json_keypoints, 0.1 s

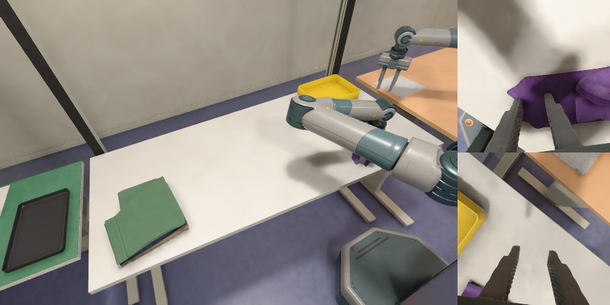R 642 -323 128, 0 0 -100, -91 -41 0, 44. L 411 40 15, 0 0 -100, 64 -77 0, 34. Base. Camera -36 863 886, 65 -26 -71, -46 -88 -9
{"right": {"points": [642.1, -322.8, 248.3, 671.0, -309.7, 128.2, 612.6, -336.0, 128.3]}, "left": {"points": [411.1, 40.3, 135.4, 428.2, 19.1, 15.4, 393.6, 61.2, 15.4]}, "base": [0.0, 0.0, 0.000]}

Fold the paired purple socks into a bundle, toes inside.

{"right": {"points": [642.0, -322.8, 248.3, 670.9, -309.7, 128.2, 612.5, -336.0, 128.4]}, "left": {"points": [410.8, 40.1, 130.3, 428.1, 18.9, 10.4, 393.5, 61.0, 10.3]}, "base": [0.0, 0.1, 0.000]}
